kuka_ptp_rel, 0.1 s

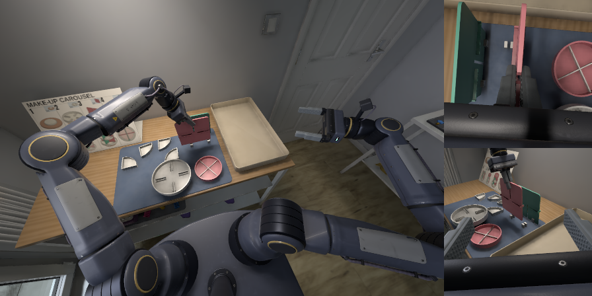R joints -55 -60 -67 101 4 71 98, 324 -406 323, 61 78 -13, 79 -61 6, 110. L joints 4 57 52 66 143 -70 -49, 564 -45 201, 0 -47 -88, -100 1 0, 5. Torso joints 484. Base. Camera 43 -25 688, 56 -18 -81, -30 -95 0

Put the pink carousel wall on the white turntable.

R: PTP_REL {A1 -0.03, A2 0.02, A3 0.00, A4 -0.06, A5 0.01, A6 0.03, A7 0.02}
L: PTP_REL {A1 3.09, A2 -3.12, A3 0.85, A4 4.80, A5 1.35, A6 1.22, A7 0.01}
L: GRIP(0.2)
